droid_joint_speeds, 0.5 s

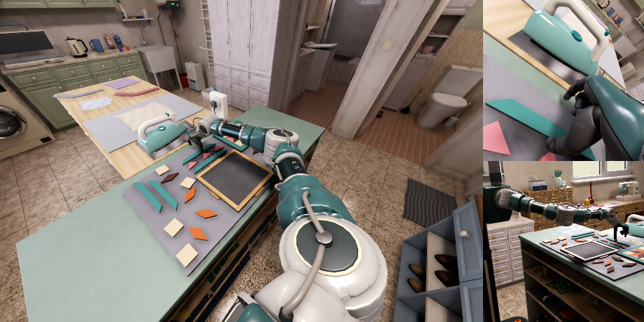R joints 66 52 -70 60 71 -40 9, 716 -391 43, 12 0 -99, 99 2 12, 48, tips 15 4 124, 15 90 124, 6 44 74, -10 40 66, -21 39 60. Torso joints 729. Base. Head -48 44. Camera 109 -67 574, 48 -54 -70, -75 -66 0

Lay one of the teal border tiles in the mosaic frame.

[-0.01, -0.04, 0.01, -0.08, 0.03, 0.02, -0.06, 0.50, 0.000, 0.000, 0.000, 0.000, 0.000, 0.000, 0.000, 0.000, 0.000, 0.000, 0.000, 0.000, 0.000, 0.000, 0.000, 0.000, 0.000, 0.000, 0.000, 0.00, 0.00]
